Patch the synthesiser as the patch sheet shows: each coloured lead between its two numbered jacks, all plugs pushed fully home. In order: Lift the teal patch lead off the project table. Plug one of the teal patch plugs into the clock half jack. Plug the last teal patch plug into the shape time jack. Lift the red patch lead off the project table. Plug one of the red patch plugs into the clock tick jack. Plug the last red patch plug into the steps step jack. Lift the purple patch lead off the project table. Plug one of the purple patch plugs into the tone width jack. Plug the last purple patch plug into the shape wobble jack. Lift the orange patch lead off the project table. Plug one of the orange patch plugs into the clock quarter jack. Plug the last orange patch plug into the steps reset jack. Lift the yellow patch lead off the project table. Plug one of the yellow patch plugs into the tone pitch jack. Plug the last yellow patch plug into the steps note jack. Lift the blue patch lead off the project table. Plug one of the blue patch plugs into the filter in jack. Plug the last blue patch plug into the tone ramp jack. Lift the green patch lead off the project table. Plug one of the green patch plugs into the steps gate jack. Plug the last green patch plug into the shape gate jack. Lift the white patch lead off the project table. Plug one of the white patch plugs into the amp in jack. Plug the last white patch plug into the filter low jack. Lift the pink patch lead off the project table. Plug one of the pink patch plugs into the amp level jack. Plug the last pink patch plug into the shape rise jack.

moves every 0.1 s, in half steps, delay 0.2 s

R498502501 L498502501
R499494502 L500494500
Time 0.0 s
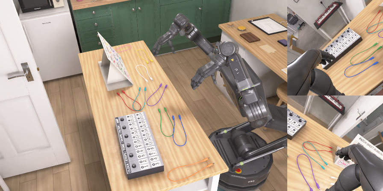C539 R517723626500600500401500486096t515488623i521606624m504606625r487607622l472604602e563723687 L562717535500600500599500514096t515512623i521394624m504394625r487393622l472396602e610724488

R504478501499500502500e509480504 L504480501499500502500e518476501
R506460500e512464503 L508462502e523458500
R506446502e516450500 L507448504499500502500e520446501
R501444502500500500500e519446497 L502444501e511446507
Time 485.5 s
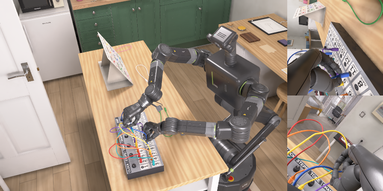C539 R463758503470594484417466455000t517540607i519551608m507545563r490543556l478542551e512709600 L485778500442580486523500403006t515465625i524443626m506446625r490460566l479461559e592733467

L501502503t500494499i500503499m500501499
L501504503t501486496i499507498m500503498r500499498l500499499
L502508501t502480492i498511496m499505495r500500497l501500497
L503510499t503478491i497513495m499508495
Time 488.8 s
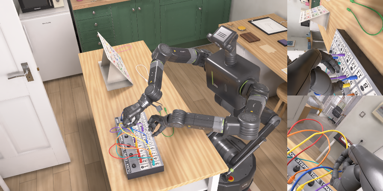C539 R463758503470594484417466455000t517540607i519551608m507545563r490543556l478542551e512709600 L493767501442580486523500403024t515473624i524434625m506434625r490459566l479461559e599725464

L509502505
L512502504
L512502504
L513500505
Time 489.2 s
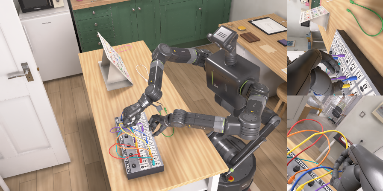C539 R463758503470594484417466455000t517540607i519551608m507545563r490543556l478542551e512709600 L495767502442580486523500403024t515473624i524434625m506434625r490459566l479461559e600725464

L512500507
L513500505
L513502505
L513502505499500502500
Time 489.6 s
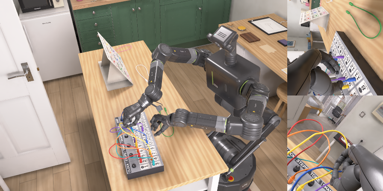C539 R463758503470594484417466455000t517540607i519551608m507545563r490543556l478542551e512709600 L497767502442580486523500403024t515473624i524434625m506434625r490459566l479461559e602725463

L512500507
L512500507
L513502505
L513502505
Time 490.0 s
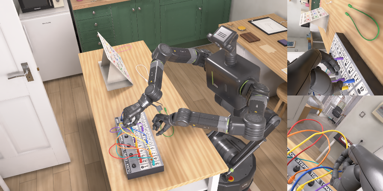C539 R463758503470594484417466455000t517540607i519551608m507545563r490543556l478542551e512709600 L499767503441579486523500403024t515473624i524434625m506434625r490459566l479461559e604724462

L512502504
L513502505
L513502505
L513500505
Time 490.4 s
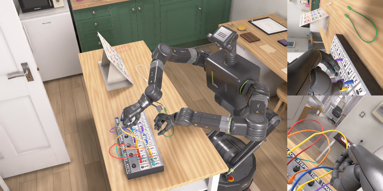C539 R463758503470594484417466455000t517540607i519551608m507545563r490543556l478542551e512709600 L502767503441579486523500403024t515473624i524434625m506434625r490459566l479461559e606724461

L512500507
L512500507
L513500505
L513502505
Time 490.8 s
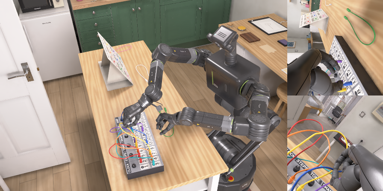C539 R463758503470594484417466455000t517540607i519551608m507545563r490543556l478542551e512709600 L504767504441579486523500403024t515473624i524434625m506434625r490459566l479461559e608724461

L513502505
L511500506e507492499
L512500507e507492499
L512500507e508498498
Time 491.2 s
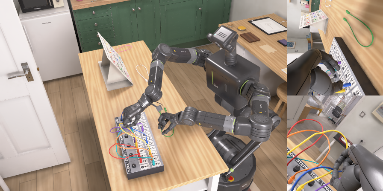C539 R463758503470594484417466455000t517540607i519551608m507545563r490543556l478542551e512709600 L507767504441579486523500403024t515473624i524434625m506434625r490459566l479461559e610724460

L513502505e508498498
L513500505502500501500e507494499
L513502505e508500498
L513502505e508500498
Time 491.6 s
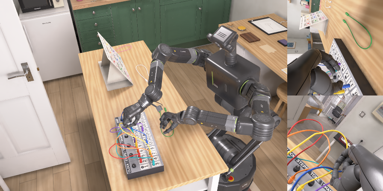C539 R463758503470594484417466455000t517540607i519551608m507545563r490543556l478542551e512709600 L509767505441579486523500403024t515473624i524434625m506434625r490459566l479461559e612723460

L512502507e505500498
L511500506
L513502505
L513500505
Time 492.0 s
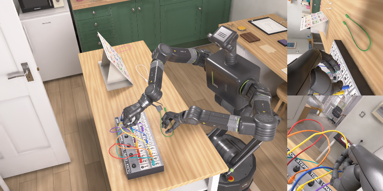C539 R463758503470594484417466455000t517540607i519551608m507545563r490543556l478542551e512709600 L512767506441579486523501403024t515473624i524434625m506434625r490459566l479461559e614722459

L513500505
L512500507
L512500507
L513502505
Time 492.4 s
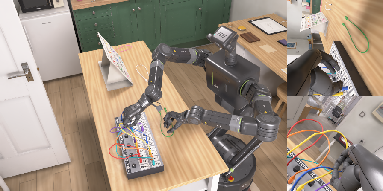C539 R463758503470594484417466455000t517540607i519551608m507545563r490543556l478542551e512709600 L514767506441579486523501403024t515473624i524434625m506434625r490459566l479461559e616722459

L512502504
L513502505
L512500507
L512500507
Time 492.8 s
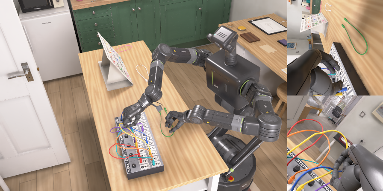C539 R463758503470594484417466455000t517540607i519551608m507545563r490543556l478542551e512709600 L516767507441579486523501403024t515473624i524434625m506434625r490459566l479461559e618722458

L512502507
L513502505
L513500505
L513500505
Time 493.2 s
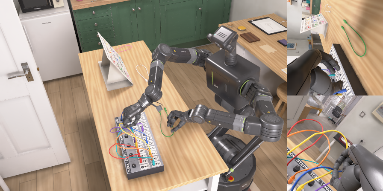C539 R463758503470594484417466455000t517540607i519551608m507545563r490543556l478542551e512709600 L519767508441579486523501403024t515473624i524434625m506434625r490459566l479461559e621722458

L513502505
L512502504
L511500506
L512500507e509494500
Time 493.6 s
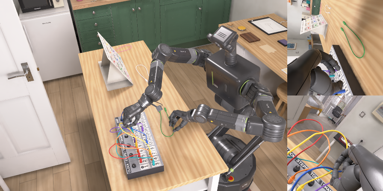C539 R463758503470594484417466455000t517540607i519551608m507545563r490543556l478542551e512709600 L521767508441579486523501403024t515473624i524434625m506434625r490459566l479461559e622722457

L513500505499500502500e511490501
L513502505e506496501
L512502507
L512500507
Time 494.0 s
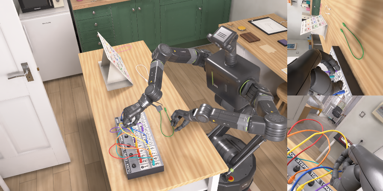C539 R463758503470594484417466455000t517540607i519551608m507545563r490543556l478542551e512709600 L524767509440579486523501403024t515473624i524434625m506434625r490459566l479461559e624721457

L513500505
L513500505
L512502507
L512502507
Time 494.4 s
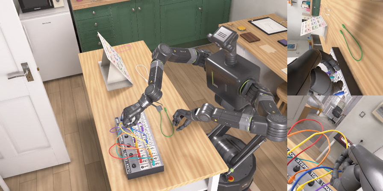C539 R463758503470594484417466455000t517540607i519551608m507545563r490543556l478542551e512709600 L526767509440579486523501403024t515473624i524434625m506434625r490459566l479461559e627722457

L512502507
L513500505
L512500504
L512500504
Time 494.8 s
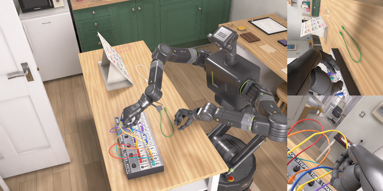C539 R463758503470594484417466455000t517540607i519551608m507545563r490543556l478542551e512709600 L529767510440579486523501403024t515473624i524434625m506434625r490459566l479461559e628722457

L512502507
L511502506
hold
hold
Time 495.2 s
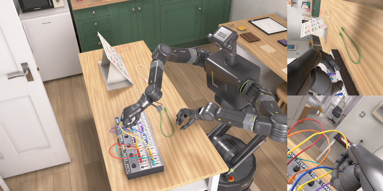C539 R463758503470594484417466455000t517540607i519551608m507545563r490543556l478542551e512709600 L531767511440579486523501403024t515473624i524434625m506434625r490459566l479461559e631722457

hold
Rt504518488i504484488r500500501l500500501
Rt501503499i500501498m499501503r500498503l501498502
Rt499483503i497521502m499499509r500498506l501499505
Rt499475503i496527502m499500507r500498509l501498504
R501502503t499474502i497527502l500499503
Rt499485501i498514501m500500504l500500502
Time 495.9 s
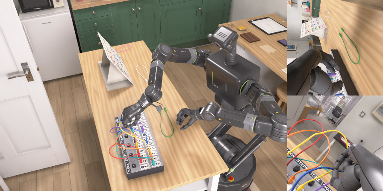C539 R463758503470594484417466455000t517538607i519555608m506545566r490541558l479541553e512709600 L531767511440579486523501403024t515473624i524434625m506434625r490459566l479461559e631722457

Rt499495499i499505500r500500502l500500502
hold
Ri500499500l500500502
hold
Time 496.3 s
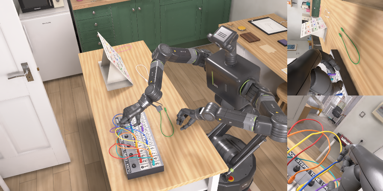C539 R463758503470594484417466455034t515513610i515581610m506544573r490540566l478540557e512709600 L531767511440579486523501403024t515473624i524434625m506434625r490459566l479461559e631722457

R503502504l500500501
hold
R504500505
R504496505l501499501
